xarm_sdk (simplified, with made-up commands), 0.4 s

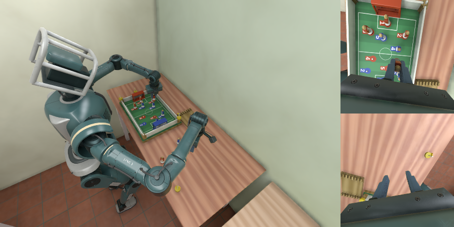R 461 -388 207, 0 0 -100, -84 -54 0, 46. L 496 126 170, 3 25 -97, 99 -13 0, 14. Base. Camera 100 -703 925, 38 58 -72, 84 -54 1
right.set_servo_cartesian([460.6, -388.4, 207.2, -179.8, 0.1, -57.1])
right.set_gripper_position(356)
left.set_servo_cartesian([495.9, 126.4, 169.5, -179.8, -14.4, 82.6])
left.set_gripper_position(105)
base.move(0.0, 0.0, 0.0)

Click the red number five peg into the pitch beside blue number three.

right.set_servo_cartesian([460.4, -388.7, 207.2, -179.8, 0.1, -57.1])
left.set_servo_cartesian([461.8, 66.9, 110.8, -179.8, -14.6, 89.3])
left.set_gripper_position(1)
base.move(0.1, 0.1, 0.0)
